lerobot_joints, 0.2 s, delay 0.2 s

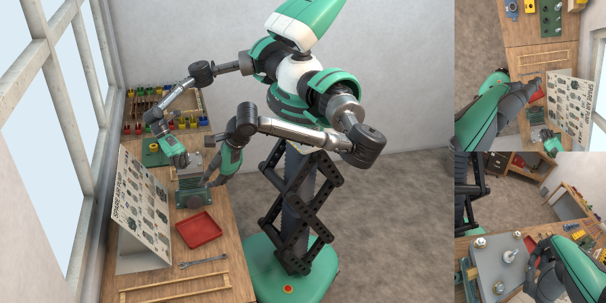R joints 78 30 -86 70 117 -75 -79, 486 -60 193, 0 0 -100, -39 92 0, 1, tips 15 34 107, 20 57 108, 6 44 69, -9 40 62, -21 40 55. L joints 95 71 -71 90 -69 91 -49, 499 301 451, 32 -85 -41, 8 -41 91, 10, tips 69 -88 87, 29 -109 120, 5 -116 127, -18 -110 121, -41 -93 104. Torso joints 381. Base. Camera 769 1110 1057, -32 -77 -56, -91 40 -4
{"right_j1.pos": 77.9, "right_j2.pos": 29.8, "right_j3.pos": -85.7, "right_j4.pos": 70.4, "right_j5.pos": 116.7, "right_j6.pos": -74.8, "right_j7.pos": -79.2, "right_grip.pos": 1, "right_thumb_x.pos": 15.3, "right_thumb_y.pos": 33.8, "right_thumb_z.pos": 106.9, "right_index_x.pos": 19.6, "right_index_y.pos": 56.8, "right_index_z.pos": 108.4, "right_middle_x.pos": 6.3, "right_middle_y.pos": 43.5, "right_middle_z.pos": 69.3, "right_ring_x.pos": -9.5, "right_ring_y.pos": 40.2, "right_ring_z.pos": 61.6, "right_little_x.pos": -20.7, "right_little_y.pos": 39.9, "right_little_z.pos": 55.4, "left_j1.pos": 94.6, "left_j2.pos": 71.3, "left_j3.pos": -71.3, "left_j4.pos": 89.6, "left_j5.pos": -69.0, "left_j6.pos": 90.9, "left_j7.pos": -49.0, "left_grip.pos": 10, "left_thumb_x.pos": 68.9, "left_thumb_y.pos": -87.8, "left_thumb_z.pos": 86.9, "left_index_x.pos": 28.9, "left_index_y.pos": -109.4, "left_index_z.pos": 120.0, "left_middle_x.pos": 5.4, "left_middle_y.pos": -116.3, "left_middle_z.pos": 127.2, "left_ring_x.pos": -18.3, "left_ring_y.pos": -109.6, "left_ring_z.pos": 121.4, "left_little_x.pos": -41.5, "left_little_y.pos": -93.0, "left_little_z.pos": 104.4, "t1.pos": 380.6, "forward.pos": 0.0, "left.pos": 0.0, "turn_left.pos": 0.0}

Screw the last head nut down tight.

{"right_j1.pos": 78.3, "right_j2.pos": 36.0, "right_j3.pos": -87.4, "right_j4.pos": 79.9, "right_j5.pos": 113.1, "right_j6.pos": -62.6, "right_j7.pos": -61.5, "right_grip.pos": 0, "right_thumb_x.pos": 20.6, "right_thumb_y.pos": 57.1, "right_thumb_z.pos": 91.0, "right_index_x.pos": 23.0, "right_index_y.pos": 34.4, "right_index_z.pos": 91.7, "right_middle_x.pos": 6.3, "right_middle_y.pos": 43.4, "right_middle_z.pos": 64.4, "right_ring_x.pos": -10.4, "right_ring_y.pos": 40.1, "right_ring_z.pos": 57.3, "right_little_x.pos": -20.7, "right_little_y.pos": 40.1, "right_little_z.pos": 52.4, "left_j1.pos": 94.7, "left_j2.pos": 70.9, "left_j3.pos": -71.3, "left_j4.pos": 89.1, "left_j5.pos": -69.0, "left_j6.pos": 91.1, "left_j7.pos": -49.2, "left_grip.pos": 10, "left_thumb_x.pos": 68.3, "left_thumb_y.pos": -87.2, "left_thumb_z.pos": 86.9, "left_index_x.pos": 28.8, "left_index_y.pos": -109.6, "left_index_z.pos": 120.0, "left_middle_x.pos": 5.4, "left_middle_y.pos": -116.5, "left_middle_z.pos": 127.2, "left_ring_x.pos": -18.3, "left_ring_y.pos": -109.8, "left_ring_z.pos": 121.3, "left_little_x.pos": -41.3, "left_little_y.pos": -92.6, "left_little_z.pos": 104.5, "t1.pos": 379.5, "forward.pos": 0.1, "left.pos": 0.1, "turn_left.pos": 0.0}
